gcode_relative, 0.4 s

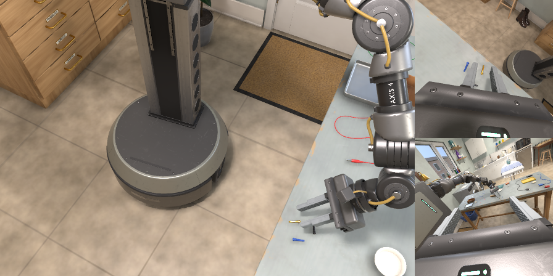R 470 -97 407, -10 99 -10, 98 8 -20, 110. L 468 588 44, 28 -68 -68, -93 -38 1, 29. Camera 850 483 867, -52 -18 -84, -33 94 0

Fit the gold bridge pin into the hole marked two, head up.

T2 G91 G1 X-0.1 Y-0.6 Z-2.3 A-0.2 B-0.1 C-0.7 S30.0
